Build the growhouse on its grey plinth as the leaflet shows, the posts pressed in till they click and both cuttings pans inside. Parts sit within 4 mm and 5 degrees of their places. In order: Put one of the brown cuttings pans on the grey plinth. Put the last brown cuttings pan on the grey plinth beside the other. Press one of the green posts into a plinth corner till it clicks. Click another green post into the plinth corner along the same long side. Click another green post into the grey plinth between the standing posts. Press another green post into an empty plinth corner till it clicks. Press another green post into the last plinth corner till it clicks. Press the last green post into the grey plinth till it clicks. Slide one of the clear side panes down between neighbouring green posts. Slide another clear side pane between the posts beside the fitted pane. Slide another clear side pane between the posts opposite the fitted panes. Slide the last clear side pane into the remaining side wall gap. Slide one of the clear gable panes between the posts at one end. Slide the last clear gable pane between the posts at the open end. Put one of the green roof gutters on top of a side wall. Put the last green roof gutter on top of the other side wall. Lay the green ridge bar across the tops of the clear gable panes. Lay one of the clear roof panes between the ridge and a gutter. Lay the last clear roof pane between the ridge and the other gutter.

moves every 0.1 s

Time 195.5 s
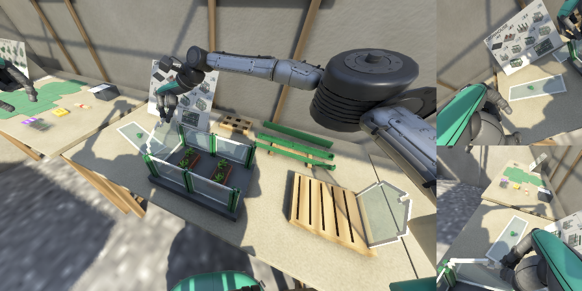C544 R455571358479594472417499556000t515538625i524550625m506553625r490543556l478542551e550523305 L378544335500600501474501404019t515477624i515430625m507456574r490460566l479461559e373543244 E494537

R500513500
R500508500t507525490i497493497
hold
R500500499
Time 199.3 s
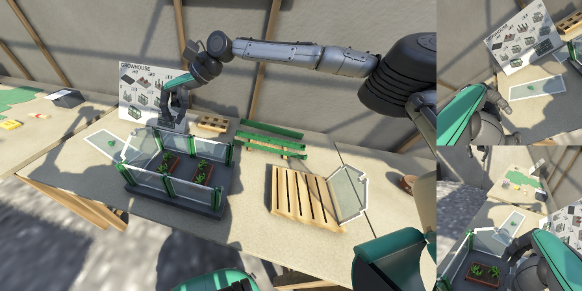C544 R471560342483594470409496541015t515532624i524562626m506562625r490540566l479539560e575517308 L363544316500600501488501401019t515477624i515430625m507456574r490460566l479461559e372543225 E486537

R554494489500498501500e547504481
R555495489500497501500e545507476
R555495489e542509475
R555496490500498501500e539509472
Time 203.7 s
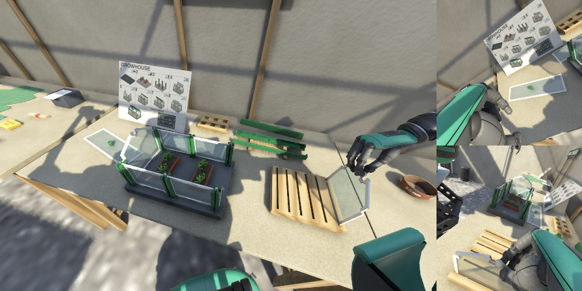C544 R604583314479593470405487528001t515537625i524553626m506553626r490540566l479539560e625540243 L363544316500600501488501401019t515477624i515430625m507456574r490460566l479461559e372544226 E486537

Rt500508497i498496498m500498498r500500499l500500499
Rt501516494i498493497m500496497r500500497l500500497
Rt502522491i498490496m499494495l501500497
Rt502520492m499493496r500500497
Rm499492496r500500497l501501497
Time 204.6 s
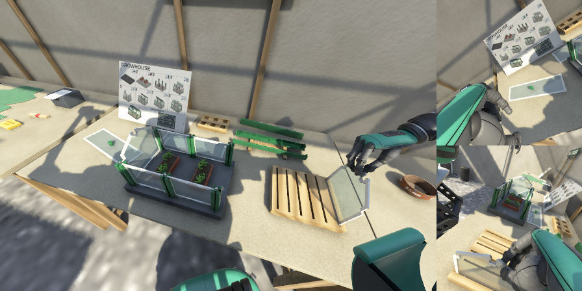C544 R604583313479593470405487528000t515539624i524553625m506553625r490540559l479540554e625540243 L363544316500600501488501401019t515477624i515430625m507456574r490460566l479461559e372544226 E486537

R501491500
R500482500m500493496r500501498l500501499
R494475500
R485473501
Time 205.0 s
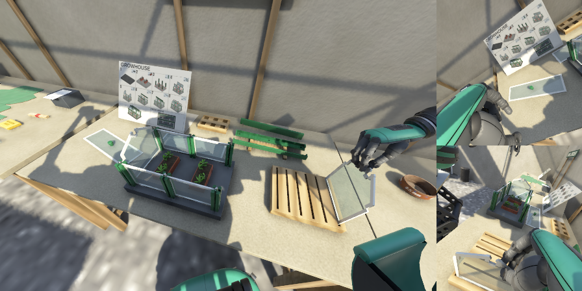C544 R603576314479593470405487528000t515539624i524553625m506553624r491540557l479541552e624540243 L363544316500600501488501401019t515477624i515430625m507456574r490460566l479461559e372544226 E486537

R471471503500500499500r499501499l500501499
R459470504501500499500e499502505
R453471505501500499500
R451472505501500499500r500502499
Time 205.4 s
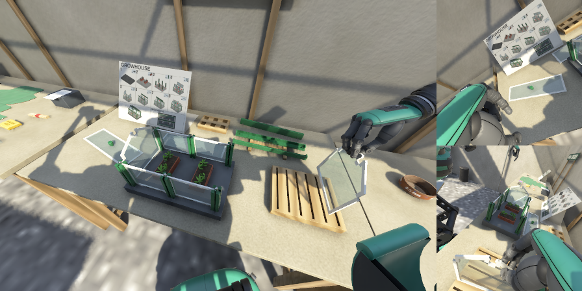C544 R588564316480594471405488528000t515539624i524553625m506553624r490541556l478542551e624540245 L363544316500600501488501401019t515477624i515430625m507456574r490460566l479461559e372544226 E486537

R450474505501500498500
R450475505
R449477505502500499500
R448479505502500499500
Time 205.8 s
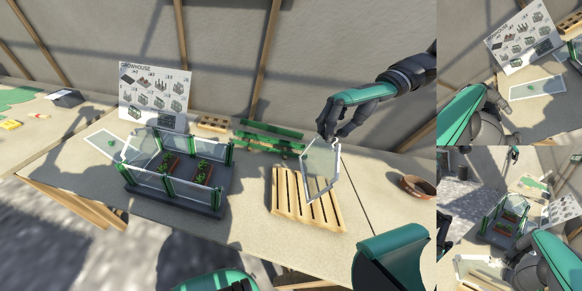C544 R566554318483595473404491527000t515539624i524553625m506553624r490543556l478542551e624536253 L363544316500600501488501401019t515477624i515430625m507456574r490460566l479461559e372544226 E486537

R447482505501501499500
R447484505501501499500
R446486506
R446488507501500499500
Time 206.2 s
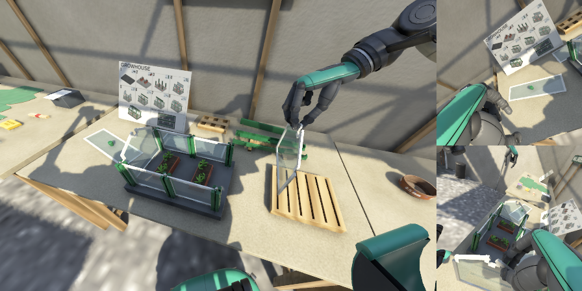C544 R543547321485596474404493528000t515539624i524553625m506553624r490543556l478542551e620531266 L363544316500600501488501401019t515477624i515430625m507456574r490460566l479461559e372544226 E486537

R445490507
R446491508e480482533
R447492508e477480532
R451493507501501501500e477481528
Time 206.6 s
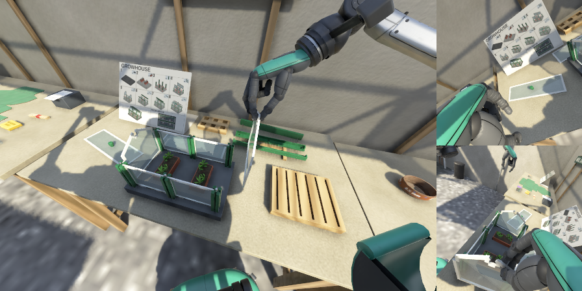C544 R520543324486596475404494527000t515539624i524553625m506553624r490543556l478542551e612524281 L363544316500600501488501401019t515477624i515430625m507456574r490460566l479461559e372544226 E486537

R462497506
R475499505
R488500503
hold
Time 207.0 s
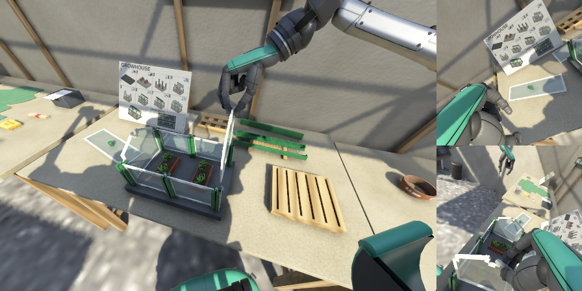C544 R508542326486596475404493528000t515539624i524553625m506553624r490543556l478542551e605520288 L363544316500600501488501401019t515477624i515430625m507456574r490460566l479461559e373544226 E486537

hold
hold
R499502500498503501500
R498504501495505502500
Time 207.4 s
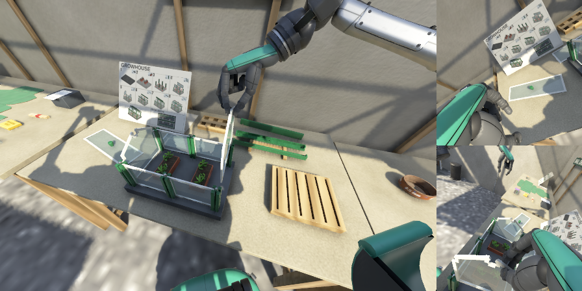C544 R508543326485596475405492530000t515539624i524553625m506553624r490543556l478542551e606520288 L363544316500600501488501401019t515477624i515430625m507456574r490460566l479461559e372544226 E486537

R499506501496504501500
R500508500
R500509499
R500508499
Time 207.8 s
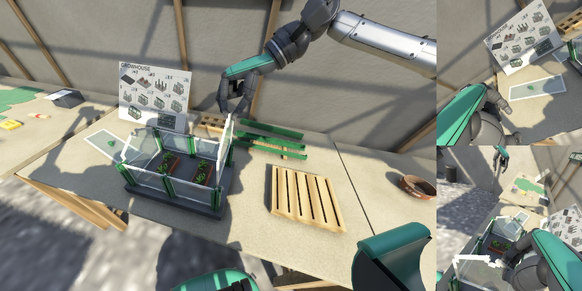C544 R507546326483594472406493533000t515539624i524553625m506553624r490543556l478542551e606521288 L363544316500600501488501401019t515477624i515430625m507456574r490460566l479461559e372544226 E486537

R500507499
R500506499
R501505500499500501500
R501505501498500501500
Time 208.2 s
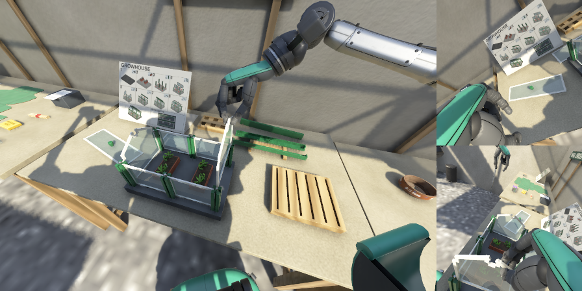C544 R507549326483594472406493533000t515539624i524553625m506553624r490543556l478542551e607522287 L363544316500600501488501401019t515477624i515430625m507456574r490460566l479461559e372544226 E486537

R501505503498500501500
R501505504498500500500
R501505504497500501500
R501505504497500501500
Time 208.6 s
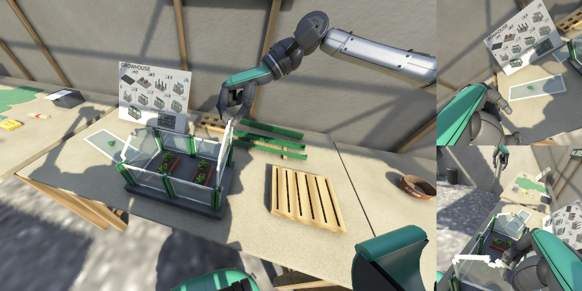C544 R508551327482593468406493533000t515539624i524553625m506553624r490543556l478542551e606523288 L363544316500600501488501401019t515477624i515430625m507456574r490460566l479461559e372544226 E486537

R501503503
R501501501499500500500
hold
hold
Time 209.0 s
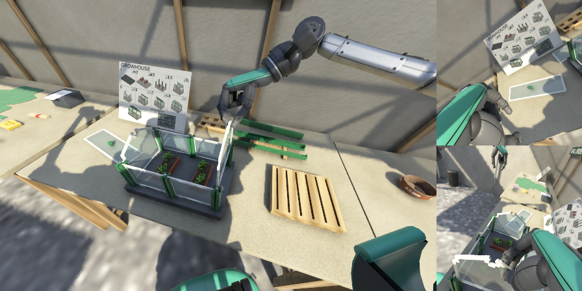C544 R508552328481592466406493534000t515539624i524553625m506553624r490543556l478542551e606524288 L363544316500600501488501401019t515477624i515430625m507456574r490460566l479461559e372544226 E486537

R500505501499500500500
R500511502498500500500
R500517501
R500520501
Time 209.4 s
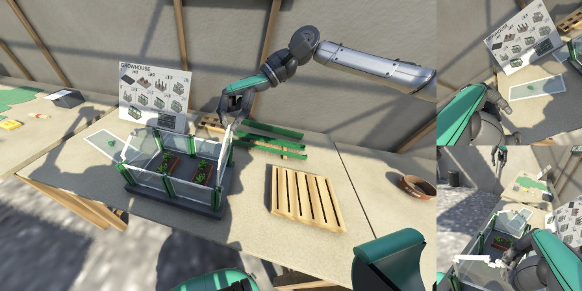C544 R508557329481592465406494534000t515539624i524553625m506553624r490543556l478542551e606525289 L363544316500600501488501401019t515477624i515430625m507456574r490460566l479461559e372544226 E486537

R501523500
R501524500e502505499
R500524499e501503499 Le499498498
R500523500
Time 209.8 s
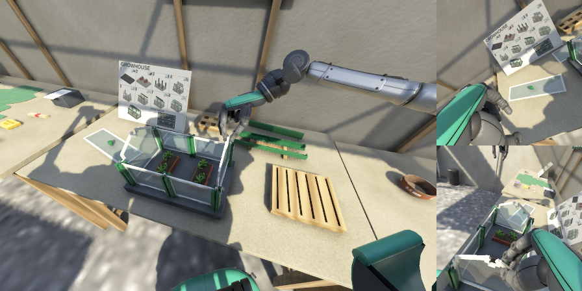C544 R508567329481592465406494534000t515539624i524553625m506553624r490543556l478542551e607527288 L363544316500600501488501401019t515477624i515430625m507456574r490460566l479461559e372543225 E486537

R500520500
R500518500
R500513499
R500508500
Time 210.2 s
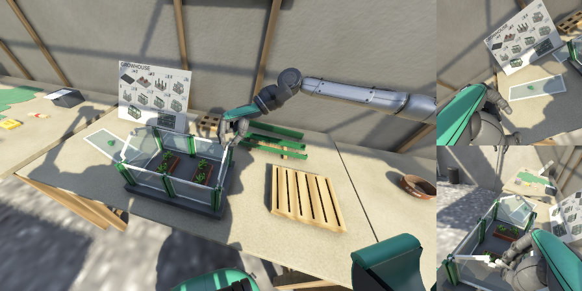C544 R508575329481592465406494534000t515539624i524553625m506553624r490543556l478542551e607529289 L363544316500600501488501401019t515477624i515430625m507456574r490460566l479461559e372543225 E486537

R500503500
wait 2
R500500500t501509497i499495498m500497499
Rt500501500i500499500m500499500
Rt500499500i500501500m500501500
Rt500499500i500502500m500502500
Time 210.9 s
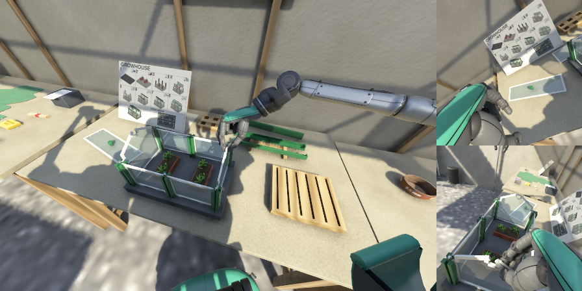C544 R508576329481592465406494534002t515537624i524554626m506554625r490543556l478542551e607530289 L363544316500600501488501401019t515477624i515430625m507456574r490460566l479461559e372543225 E486537

Rt500498500i500502500m500502500
Rt500498500i500503500m500503500
Rt500495500i500506500m500505500r500499504l500499501
Rt500497500l501498505
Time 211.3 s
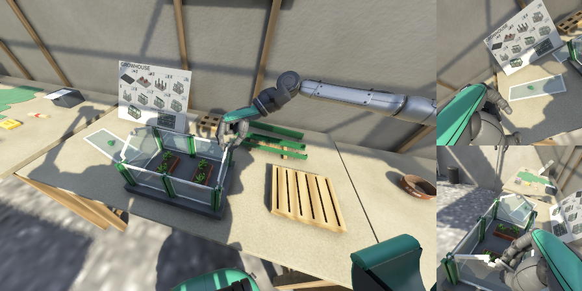C544 R508576329481592465406494534008t515535624i524557625m506558625r490543557l478541551e607530289 L363544316500600501488501401019t515477624i515430625m507456574r490460566l479461559e372543225 E486537

Rt500498500m500503500r500498507l500499504
Rl500499503
R500495499r500501503l500500502
R500487499r500500502
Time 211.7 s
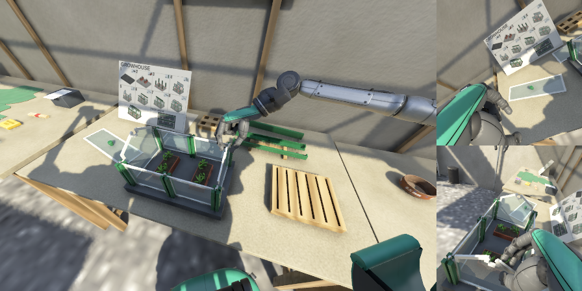C544 R508575329481592465406494534013t515533624i524561626m506561625r490541563l478540556e607529289 L363544316500600501488501401019t515477624i515430625m507456574r490460566l479461559e372543225 E486537

R506481505500502500500t500495500i499505500m500505500r500500502l500500502
R515482514501506499500t500489500i499510500m500511500r500499502
R524486522502511498500l500500502
R530491526503515498500t500494500
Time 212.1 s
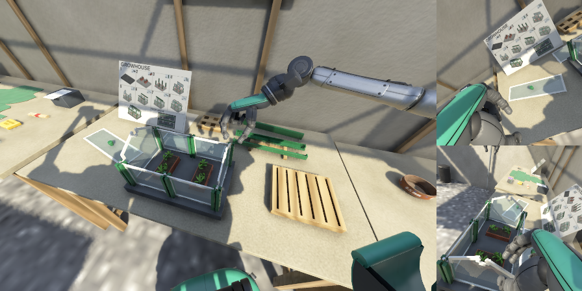C544 R514568334479592468409494542030t515524624i523569626m506570625r490541565l478540558e609528286 L363544316500600501488501401019t515477624i515430625m507456574r490460566l479461559e372543225 E486537

R532496528504517497500l501500501
R530498527504517497500e510497487
R528499526504517497500
R526501525503518496500
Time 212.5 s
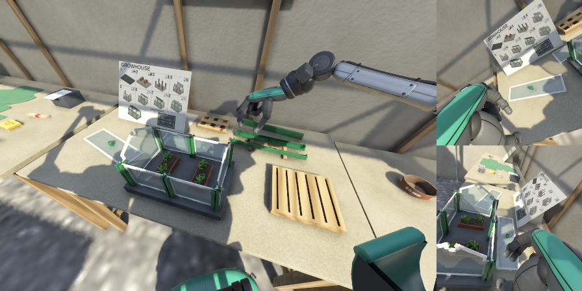C544 R527567346476595479422495563034t515522624i523571626m506572625r490540566l479540559e613528280 L363544316500600501488501401019t515477624i515430625m507456574r490460566l479461559e372543225 E486537

R524504523503518496500
R523505523503518496500
R522508522503518496500
R521511521502518495500
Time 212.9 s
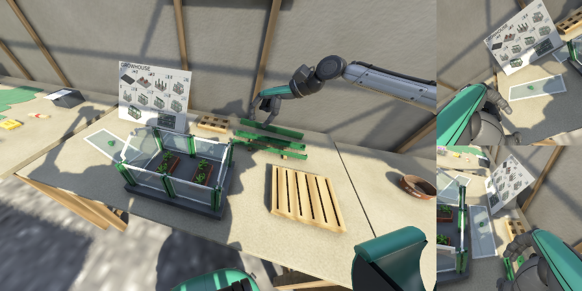C544 R537570356477597488442496581034t515522624i523571626m506572625r490540566l479540559e615529277 L363544316500600501488501401019t515477624i515430625m507456574r490460566l479461559e372543225 E486537

R519514520502517495500
R518516520502517495500
R518517519502518495500
R517518519501518495500
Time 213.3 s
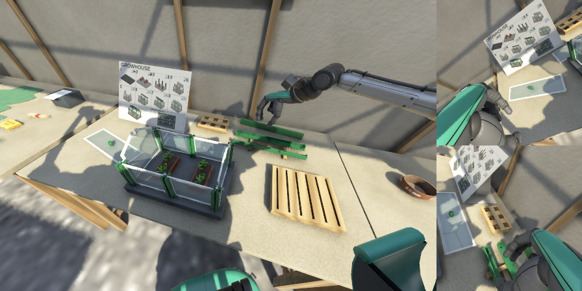C544 R545576365482598496464498593034t515522624i523571626m506572625r490540566l479540559e615530277 L363544316500600501488501401019t515477624i515430625m507456574r490460566l479461559e372543225 E486537

R517518519501517495500
R518518519501517495500
R519519520501518495500
R520520520500518495500
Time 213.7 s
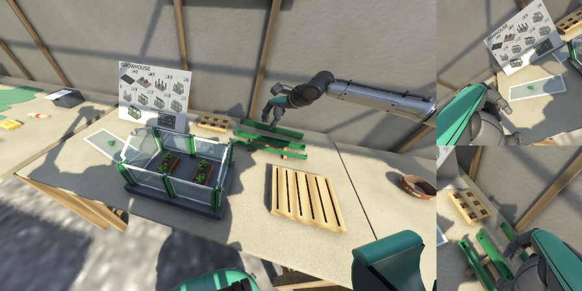C544 R553585374489599500490499599034t515522624i523571626m506572625r490540566l479540559e613530281 L363544316500600501488501401019t515477624i515430625m507456574r490460566l479461559e372543225 E486537

R520522520499518495500e490497514
R519525520499518495500
R518529519500517495500
R516535516499517495500
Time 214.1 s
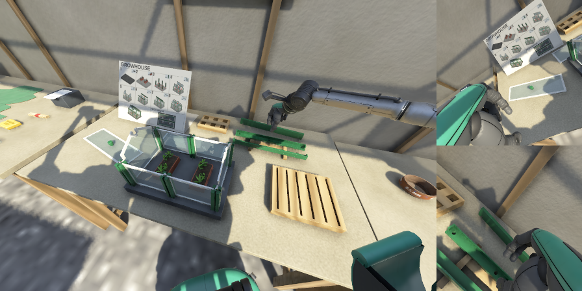C544 R562595382496600501515500599034t515522624i523571626m506572625r490540566l479540559e608530288 L363544316500600501488501401019t515477624i515430625m507456574r490460566l479461559e372543225 E486537

R511534512499514496500
R506528507499510498500
R502518502500506499500
R501508500
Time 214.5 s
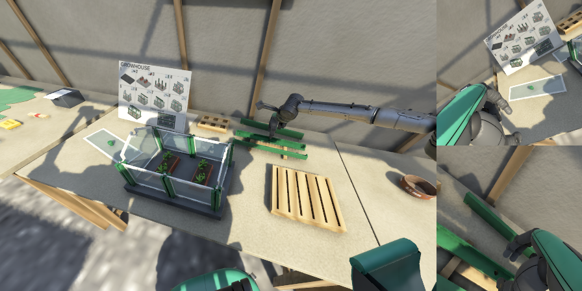C544 R566607385499600500531501595034t515522624i523571626m506572625r490540566l479540559e603533293 L363544316500600501488501401019t515477624i515430625m507456574r490460566l479461559e372543225 E486537

hold
hold
hold
R500506499
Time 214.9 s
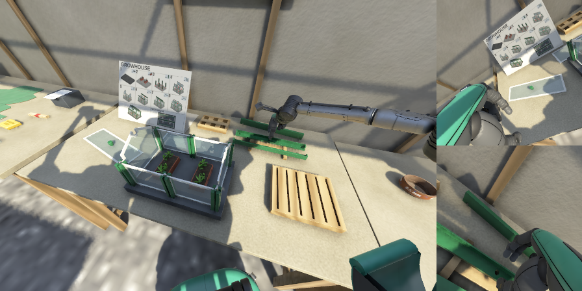C544 R566608385499600500531500595034t515522624i523571626m506572625r490540566l479540559e602533293 L363544316500600501488501401019t515477624i515430625m507456574r490460566l479461559e372543225 E486537

R501512498499500499500
R501515498
R500515500e496500503
R500515500
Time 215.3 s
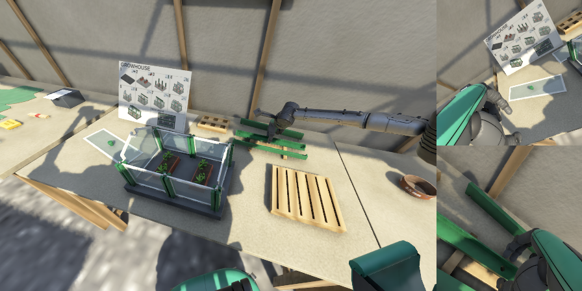C544 R566615385500600499531501595034t515522624i523571626m506572625r490540566l479540559e601534294 L363544316500600501488501401019t515477624i515430625m507456574r490460566l479461559e372543225 E486537

R500512500
R500508499
hold
hold
Rt500503500i500496500m500498500
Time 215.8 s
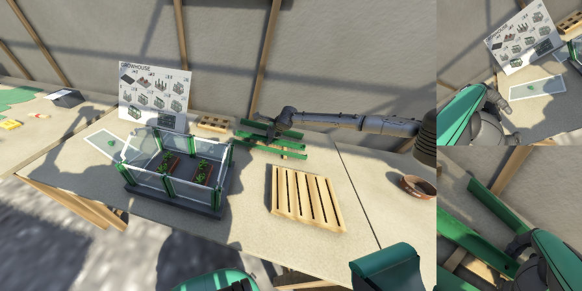C544 R566618385500600499531501595034t515522624i523571626m506572625r490540566l479540559e600535295 L363544316500600501488501401019t515477624i515430625m507456574r490460566l479461559e372543225 E486537

Rt500506500i500494500m500496500
Rm500496500
Rt500505500i500494500m500496500
Rt500504500i500494500m500496500
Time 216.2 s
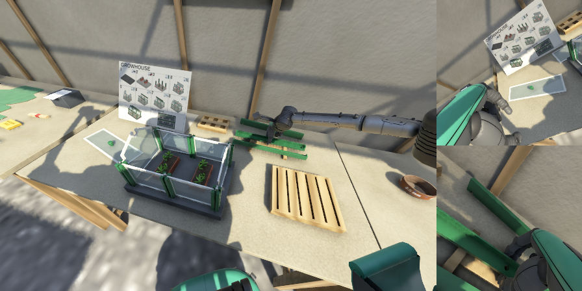C544 R566617385500600499531501595024t515528624i523565626m506567625r490540566l479540559e600535295 L363544316500600501488501401019t515477624i515430625m507456574r490460566l479461559e372543225 E486537

Rt500499500i500499500m500496501
Rm500496500
Ri500500499m500495500
Rt500504499i500496499m500499499
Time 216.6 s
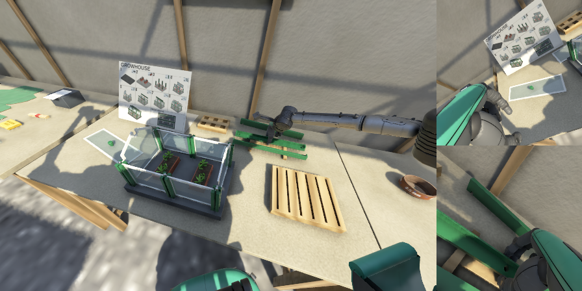C544 R566617385500600499531501595023t515526625i523564626m506563626r490540566l479540559e600535295 L363544316500600501488501401019t515477624i515430625m507456574r490460566l479461559e372543225 E486537

Rt501509498i500494499m500498499r500500499l500500499
Rt501514497i499493498m500497498r500500497l500500497
Rt501514497m500495498
Rt501513497i499493498r500500497l501500498
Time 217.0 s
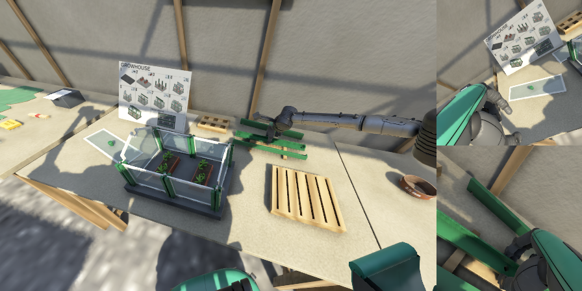C544 R566617385500600499531501595020t515528624i524563625m507563625r490540563l479540556e600535295 L363544316500600501488501401019t515477624i515430625m507456574r490460566l479461559e372543225 E486537

Rr500500497l501501498
Rl501501498
Rr500500497l500500498
Rl500500498
R500498500r500501497l500500498
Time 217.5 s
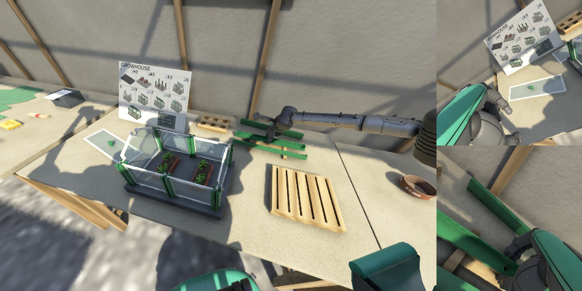C544 R566617385500600499531501595020t515528624i524563626m507563625r490540559l479540554e600535295 L363544316500600501488501401019t515477624i515430625m507456574r490460566l479461559e372543225 E486537

R500492500
R498484499l500501498
R486478496r499501498
R472477492
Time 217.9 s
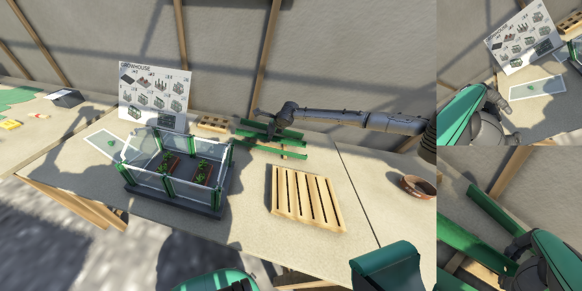C544 R563612384500600499531501595020t515528624i524562626m507563625r490541557l479541551e601534294 L363544316500600501488501401019t515477624i515430625m507456574r490460566l479461559e372543225 E486537

R461476489
R456476487e489490509
R455476487e486490511
R454476488e483490512
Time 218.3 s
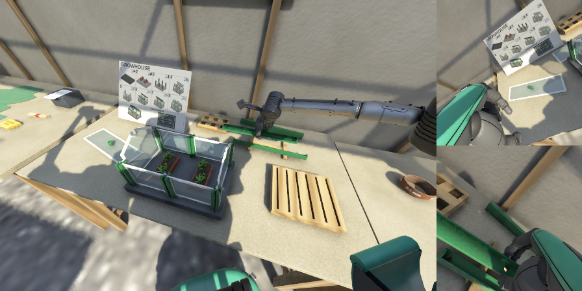C544 R546602379500600499531500595020t515528624i524562626m507563625r490542556l478541551e597530298 L363544316500600501488501401019t515477624i515430625m507456574r490460566l479461559e372543225 E486537

R454477488500499500500e480489513
R454477488e480489512
R454479487e477491513
R454479487e474490513
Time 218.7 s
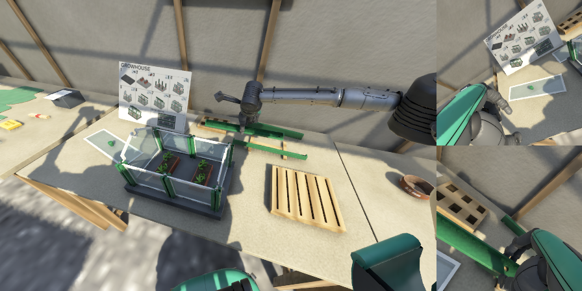C544 R526593375500600500531500595020t515528624i524562626m507563625r490542556l478541551e588526304 L363544316500600501488501401019t515477624i515430625m507456574r490460566l479461559e372543225 E486537

R454480486500499500500e473490512
R454481484e472491511
R454482482e471492510
R454482481500499500500e469492509
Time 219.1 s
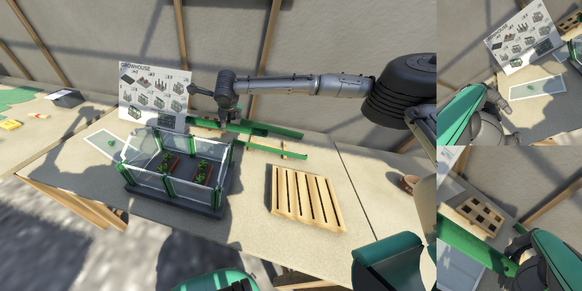C544 R506584368500600500530500595020t515528624i524562626m507563625r490542556l478541551e576522309 L363544316500600501488501401019t515477624i515430625m507456574r490460566l479461559e372543225 E486537

R454483480e467493508
R455484480e466492506
R457485481e466492504
R460487482t503512497m499496499r500501500e467492502
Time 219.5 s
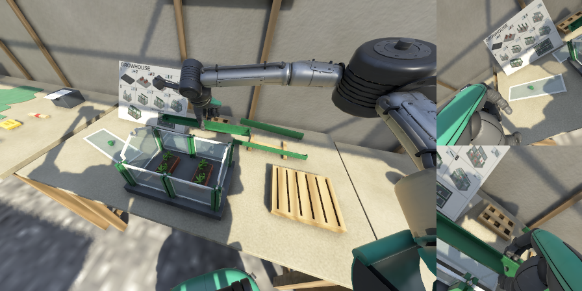C544 R487578360500600500529500596020t515528624i524562626m507563625r490542556l478541551e561519311 L363544316500600501488501401019t515477624i515430625m507456574r490460566l479461559e372543225 E486537

R469492485
R479496490500499501500
R490498495
hold
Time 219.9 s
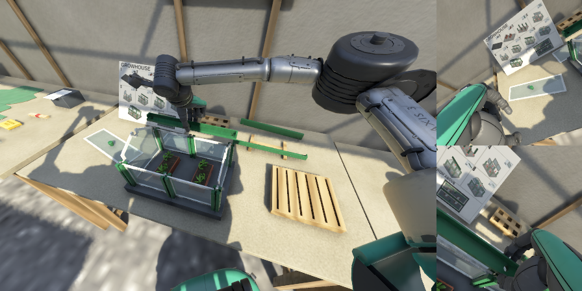C544 R477576356500600500528500596020t516528624i524563626m506563625r490543556l478541551e553518312 L363544316500600501488501401019t515477624i515430625m507456574r490460566l479461559e372543225 E486537

hold
hold
R501500500500500499500
R502501501
